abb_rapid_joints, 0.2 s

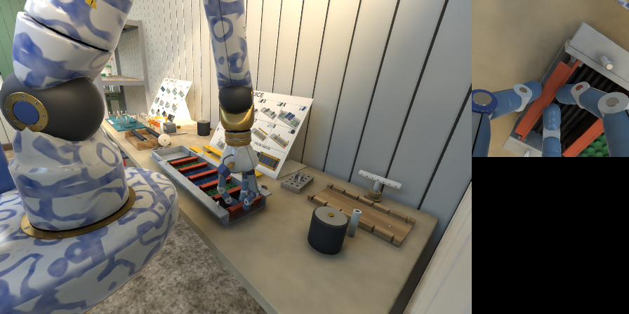R joints 37 25 33 139 -50 26 -50, 362 -63 45, 2 -12 -99, -1 99 -12, 15, tips 0 -18 147, 11 8 145, -12 8 145. Torso joints 579. Base. Camera 60 -398 348, 59 71 -38, 78 -63 4
MoveAbsJ [36.6,25.4,32.8,139.0,-50.4,26.2,-50.4], vmax, fine, tool0;
g_MoveTo 15.0;
Set_thumb [0.0,-18.3,146.6];
Set_index [11.1,8.4,145.0];
Set_middle [-11.6,8.3,144.6];
Set_torso [579.1];
Set_base [0.0,0.0,0.0];

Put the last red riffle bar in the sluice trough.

MoveAbsJ [36.0,25.6,32.3,139.1,-51.1,25.9,-49.5], vmax, fine, tool0;
g_MoveTo 13.2;
Set_index [11.1,7.9,145.0];
Set_middle [-11.6,7.8,144.6];
Set_base [0.0,-0.2,0.0];
